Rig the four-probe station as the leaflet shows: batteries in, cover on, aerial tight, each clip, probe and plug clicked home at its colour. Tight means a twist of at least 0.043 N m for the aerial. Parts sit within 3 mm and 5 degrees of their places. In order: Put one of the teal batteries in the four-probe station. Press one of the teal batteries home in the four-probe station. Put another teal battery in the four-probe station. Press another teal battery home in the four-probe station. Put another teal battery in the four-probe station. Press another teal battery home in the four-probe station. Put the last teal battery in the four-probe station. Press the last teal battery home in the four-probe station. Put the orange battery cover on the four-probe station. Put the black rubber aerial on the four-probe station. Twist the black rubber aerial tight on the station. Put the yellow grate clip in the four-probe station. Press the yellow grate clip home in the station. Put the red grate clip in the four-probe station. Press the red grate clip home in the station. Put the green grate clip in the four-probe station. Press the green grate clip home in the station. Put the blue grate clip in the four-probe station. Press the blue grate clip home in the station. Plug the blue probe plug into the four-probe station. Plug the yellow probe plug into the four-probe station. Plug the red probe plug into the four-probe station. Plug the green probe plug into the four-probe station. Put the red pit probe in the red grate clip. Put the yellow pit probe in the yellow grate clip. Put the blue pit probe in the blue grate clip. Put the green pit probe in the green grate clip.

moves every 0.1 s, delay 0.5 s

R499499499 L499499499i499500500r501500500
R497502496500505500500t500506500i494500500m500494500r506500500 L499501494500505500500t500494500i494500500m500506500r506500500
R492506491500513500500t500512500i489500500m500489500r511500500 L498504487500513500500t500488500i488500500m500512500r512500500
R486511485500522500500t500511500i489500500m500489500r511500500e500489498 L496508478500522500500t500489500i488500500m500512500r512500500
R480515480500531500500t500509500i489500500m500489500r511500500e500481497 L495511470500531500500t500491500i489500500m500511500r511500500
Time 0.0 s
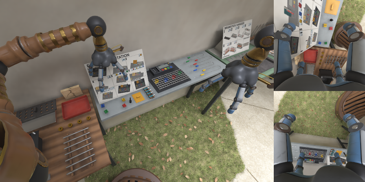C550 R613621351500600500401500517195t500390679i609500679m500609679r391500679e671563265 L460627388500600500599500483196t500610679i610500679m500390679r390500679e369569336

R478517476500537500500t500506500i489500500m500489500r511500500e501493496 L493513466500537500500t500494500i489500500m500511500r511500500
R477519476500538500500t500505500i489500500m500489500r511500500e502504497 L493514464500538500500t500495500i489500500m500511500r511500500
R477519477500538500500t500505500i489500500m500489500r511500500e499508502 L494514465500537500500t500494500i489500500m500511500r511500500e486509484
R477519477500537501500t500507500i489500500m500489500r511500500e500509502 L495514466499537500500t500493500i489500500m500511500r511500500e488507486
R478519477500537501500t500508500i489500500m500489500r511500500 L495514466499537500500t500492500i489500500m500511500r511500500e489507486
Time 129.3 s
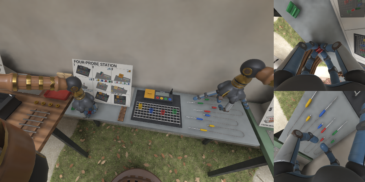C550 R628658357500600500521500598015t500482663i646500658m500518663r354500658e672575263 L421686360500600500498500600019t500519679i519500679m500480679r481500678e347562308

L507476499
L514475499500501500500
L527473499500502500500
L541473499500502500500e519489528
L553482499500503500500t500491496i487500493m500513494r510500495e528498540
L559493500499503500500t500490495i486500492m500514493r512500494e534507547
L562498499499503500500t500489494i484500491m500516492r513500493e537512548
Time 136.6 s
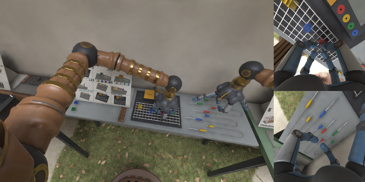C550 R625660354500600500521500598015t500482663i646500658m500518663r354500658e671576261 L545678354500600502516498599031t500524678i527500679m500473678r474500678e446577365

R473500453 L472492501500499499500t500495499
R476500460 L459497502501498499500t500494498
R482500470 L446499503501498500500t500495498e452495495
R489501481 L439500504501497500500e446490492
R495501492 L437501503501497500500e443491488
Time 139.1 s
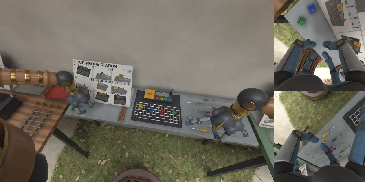C550 R605660317500600500521500598015t500482663i646500658m500518663r354500658e676577241 L410675365502600509498491600038t500529679i529500679m500471679r472500679e344549298

hold
hold
hold
hold
hold
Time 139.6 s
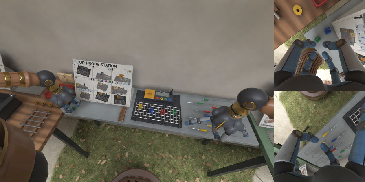C550 R605660317500600500521500598015t500482663i646500658m500518663r354500658e676577241 L393675366502599510495490599038t500529679i529500679m500471679r472500679e340547288

L502500499
hold
L502499499
hold
hold
L494509503496500500500
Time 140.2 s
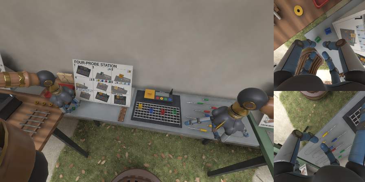C550 R605660317500600500521500598015t500482663i646500658m500518663r354500658e676577241 L393675366501599510495490599038t500529679i529500679m500471679r472500679e340547288

L489519507493500501500
L489522508493500501500e507514524
L491521505495500501500e506513519
L496516502
L499512499
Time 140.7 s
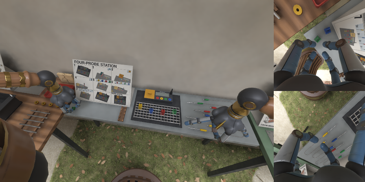C550 R605660317500600500521500598015t500482663i646500658m500518663r354500658e675577241 L393676366501600508495492600038t500529679i529500679m500471679r472500679e340548291

L500505499500500500500
L501501499
hold
hold
Lt500497500i497500500m500502500r502500500
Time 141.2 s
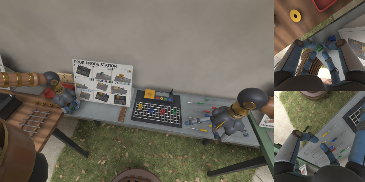C550 R605660317500600500521500598015t500482663i646500658m500518663r354500658e676577241 L389687368500600500495500600038t500529679i529500679m500471679r472500679e342555297

Lt500495500i495500500m500504500r504500500
Li495500500m500504500
Lt500495500i494500500m500505500r505500500
Lt500495500i494500500m500505500r505500500
Lt500495500i494500500m500505500r505500500
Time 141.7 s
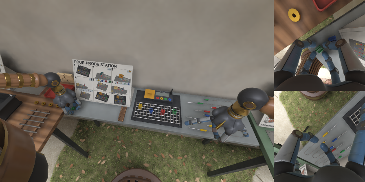C550 R605660317500600500521500598015t500482663i646500658m500518663r354500658e676577241 L389687368500600500495500600037t500528679i529500679m500472679r472500679e342555298

Lt500495500i494500500m500505500r505500500
L500499499t500499500i499500499m500505500r502500500
Lt500497498i495500497m500504498r504500498
Lt500494496i489500494m500510494r510501494
Lt500490494i484500491m500514491r515500491
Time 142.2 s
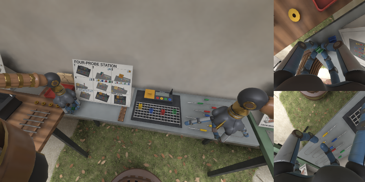C550 R605660317500600500521500598015t500482663i646500658m500518663r354500658e676577241 L389687368500600500495500600023t500521679i521500679m500478679r478500679e342555298

hold
hold
Lr513500493
hold
hold
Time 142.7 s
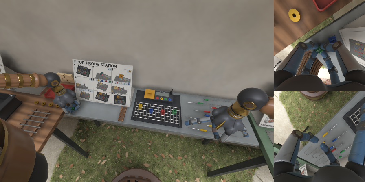C550 R605660317500600500521500598015t500482663i646500658m500518663r354500658e676577241 L389687368500600500495500600019t500519678i519500679m500481678r480500678e342555298

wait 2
L500489499
L502480499
L509475499
L518474498500501500500e505483506
L532472498500502500500e509479513
L547474497500502500500
L558484497500502500500
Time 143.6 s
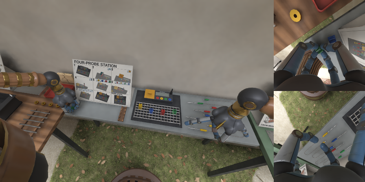C550 R605660317500600500521500598015t500482663i646500658m500518663r354500658e676577241 L389683369500600500495500600019t500519678i519500679m500481678r480500678e342553296

L564494496499502500500e520503539
L566499497499502500500e525506545
L565499497500503500500e527508544
L565499496500503499500e531511544
L565499495e533512543
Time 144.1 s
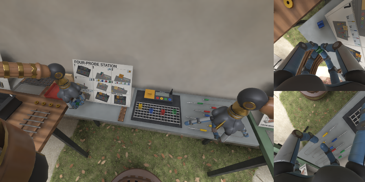C550 R605660317500600500521500598015t500482663i646500658m500518663r354500658e675577241 L409671368500600501498499600019t500519678i519500679m500481678r480500678e347545304

L565499496500502499500e539513544
L565500496500503499500e542514543
L565500496e545514541
L564499497500502499500e548514538
L564499497500503499500e553513536
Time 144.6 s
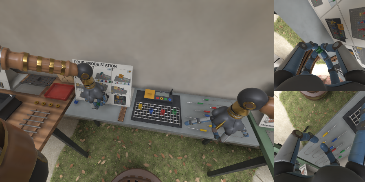C550 R605660317500600500521500598015t500482663i646500658m500518663r354500658e675577241 L445670366500600500502500600019t500519678i519500679m500481678r480500678e363549328

L564499496500503500500
L565499496
L564499496501502499500e559513525
L564499496501503499500e558511521
L564499497e559513517
